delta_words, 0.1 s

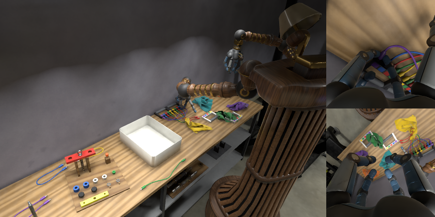R 597 684 1681, 0 100 0, -79 0 62, 44, tips 0 -32 178, 31 0 179, 0 31 178, -32 0 179. L 256 1148 1825, -2 100 -1, 72 0 -70, 163, tips 0 148 155, 16 1 182, 0 -34 132, -11 9 179. Base. Camera 1170, 3 54 84, 100 -5 0

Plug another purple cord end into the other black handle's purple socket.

R right 0 open 1t500500500i500500500m500500500r500500500 L left 1 down 1 near 1 tipaway 0 open 1t500500500i484499492m500500500r513491493 B500500500
